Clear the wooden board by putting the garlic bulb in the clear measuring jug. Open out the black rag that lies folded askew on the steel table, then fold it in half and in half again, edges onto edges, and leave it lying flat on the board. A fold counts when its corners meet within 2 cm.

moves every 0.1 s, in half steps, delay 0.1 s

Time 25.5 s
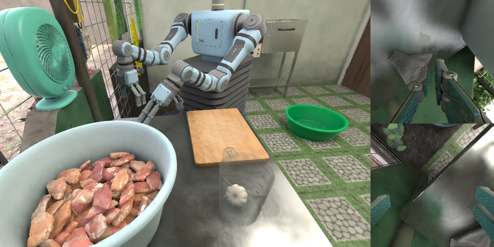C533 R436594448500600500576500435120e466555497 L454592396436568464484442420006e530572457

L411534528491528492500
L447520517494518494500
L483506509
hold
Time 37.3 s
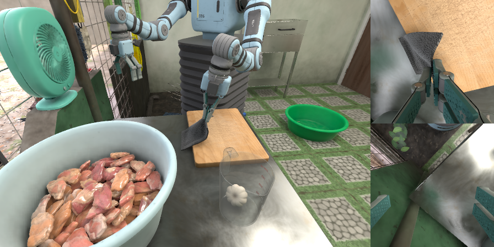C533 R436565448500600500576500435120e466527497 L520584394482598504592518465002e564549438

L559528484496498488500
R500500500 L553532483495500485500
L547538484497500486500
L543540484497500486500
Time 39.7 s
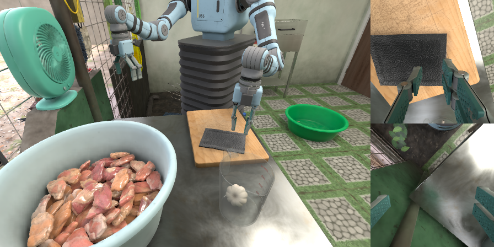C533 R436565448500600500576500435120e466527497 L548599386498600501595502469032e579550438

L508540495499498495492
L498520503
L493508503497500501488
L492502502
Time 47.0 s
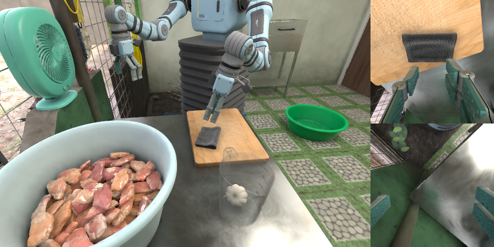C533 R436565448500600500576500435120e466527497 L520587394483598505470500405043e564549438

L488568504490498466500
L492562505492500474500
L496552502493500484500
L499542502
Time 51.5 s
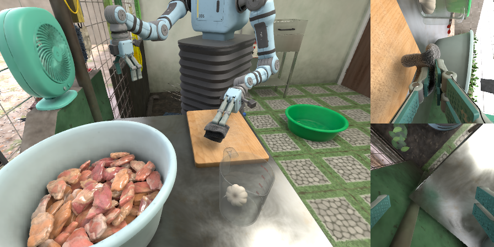C533 R436565448500600500576500435120e466527497 L528590391449531420483405474007e598567481

L510546518
L514546523
L517536526504500498500
L517526529508500495500
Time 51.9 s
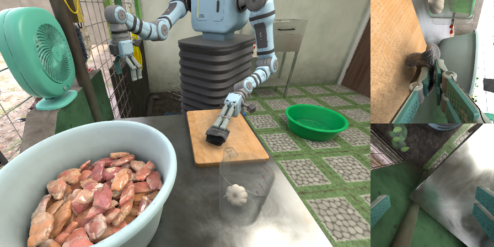C533 R436565448500600500576500435120e466527497 L530598395449531420483405474007e599567486

L518518527510500492500
L518512527512500491500
L518510527515500490500
L517510529515500490500
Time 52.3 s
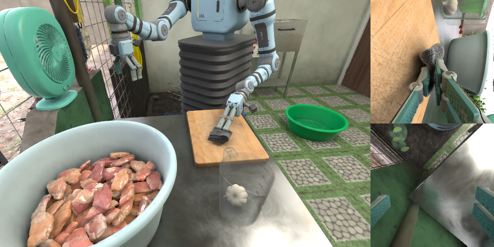C533 R436565448500600500576500435120e466527497 L534601401451541423478409466007e603566489

L517508529515500490510
L512500519510500495500
L507492511504500498512
L511484516
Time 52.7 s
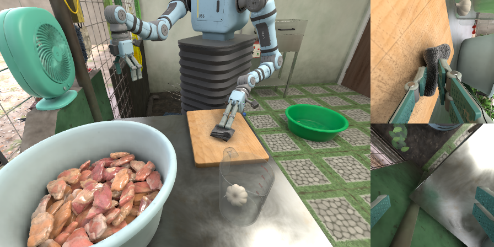C533 R436565448500600500576500435120e466527497 L537602406453550427474413458020e606564491

L518476525501500498516
L516464524509500493500
L510454515518500490524
L501452503525500485500
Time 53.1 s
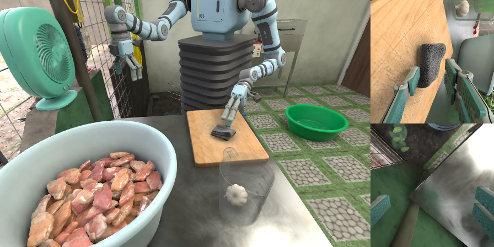C533 R436565449500600500576500435120e466527497 L541596411455555429471416454043e612561490

L492456490530500481525
L485462479531500479500
L481466470531500479525
L478468466531500479500
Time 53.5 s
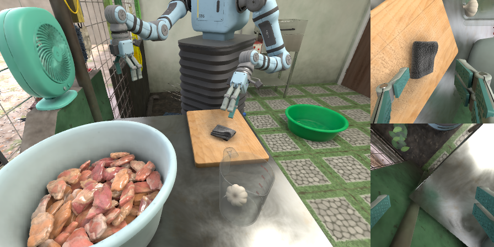C533 R436565448500600500576500435120e466527497 L538586408466577446459436435081e604563471

L478470466530500481500
L486480477519500488500
hold
L500496500
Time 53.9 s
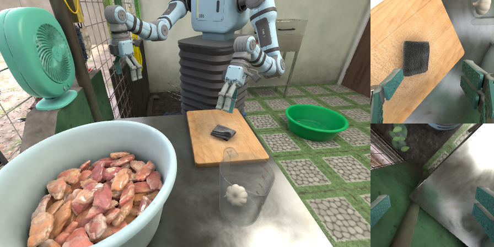C533 R436565448500600500576500435120e466527497 L535582403474587458453450427090e593562458

L501498503499500502500
hold
L500500500
L499502497503500499479
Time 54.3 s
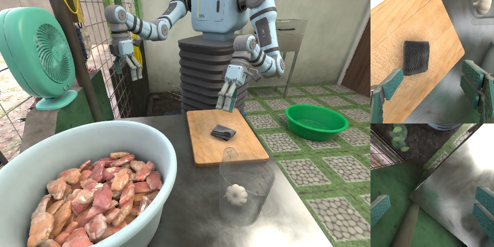C533 R436565448500600500576500435120e466527497 L535582403473587458454450427090e593562458

L501510491513500494500
L500518484523502488460
L501522479529502487471
L502522478531502488468
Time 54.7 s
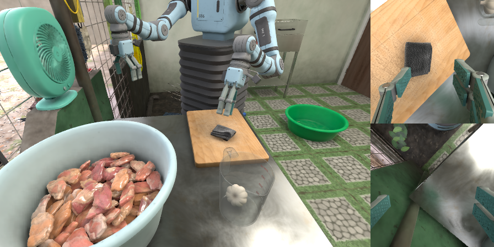C533 R436565448500600500576500435120e466527497 L535586400479594472450465421047e587560451

L502520480531500488500
L501520482529500487470
L500526484524500487500
L499530486520500486500
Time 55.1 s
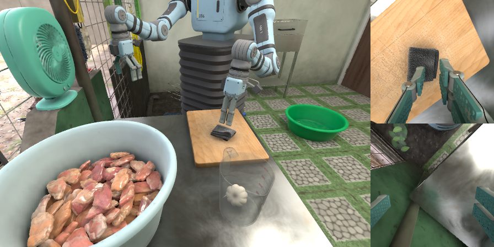C533 R436565448500600500576500435120e466527497 L536591396488599494447489416009e578555443

L500532493511500486500
L498532499503500488500
L500532500499500490500
L500528500499500490500
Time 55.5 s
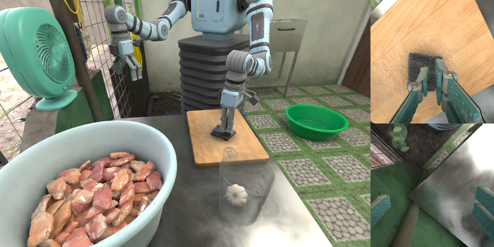C533 R436565448500600500576500435120e466527497 L535598395496600501447499415009e571554442

L499518502
L500500500497500501509
L502464501496500511500
L503432502494500522526
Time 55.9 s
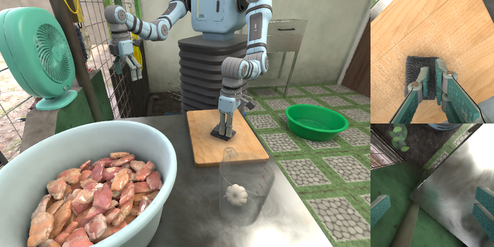C533 R436565448500600500576500435120e466527497 L535599395498600500447499416012e571554443

L503434507488500523500
L502454513481500519520
L500470519475500515500
L499480521474498512528
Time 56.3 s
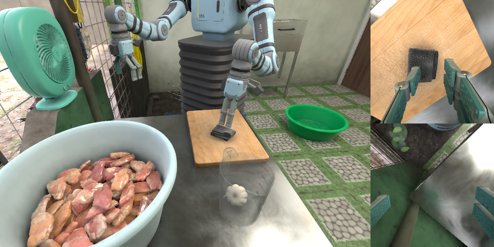C533 R436565448500600500576500435120e466527497 L536587396483598487448480417051e584556445

L497486521472498511500
L498488520473498510528
L499488521473498510500
L498488520473498510500
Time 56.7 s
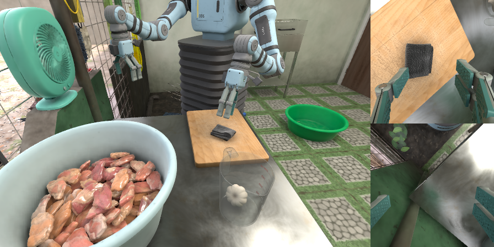C533 R436565448500600500576500435120e466527497 L536583401475590464452457423090e591560454

L499492513482500506500
hold
hold
L498500499
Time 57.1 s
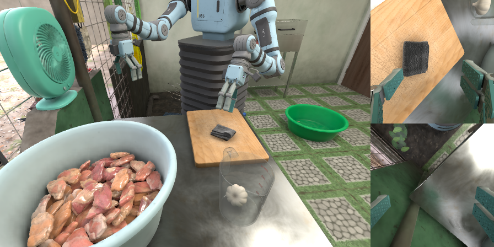C533 R436565449500600500576500435120e466527497 L535582403473586457454450427090e593562458

hold
hold
hold
hold
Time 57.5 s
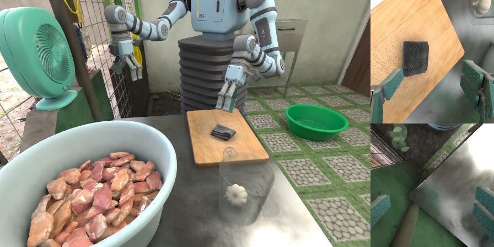C533 R436565448500600500576500435120e466527497 L535582403473587458454450427090e593562458

hold
hold
hold
hold
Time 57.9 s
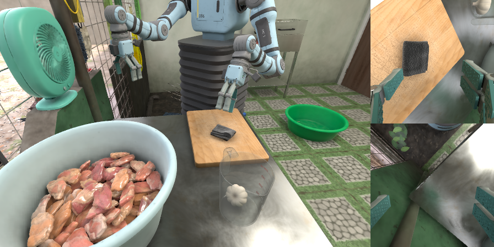C533 R436565448500600500576500435120e466527497 L535582403473587458454450427090e593562458

hold
hold
hold
hold
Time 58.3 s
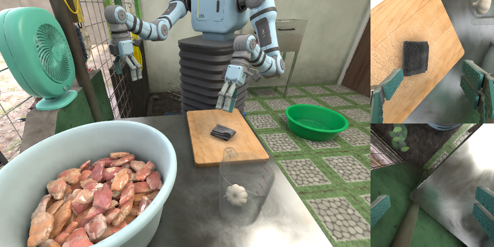C533 R436565448500600500576500435120e466527497 L535582403473587458454450427090e593562458

done
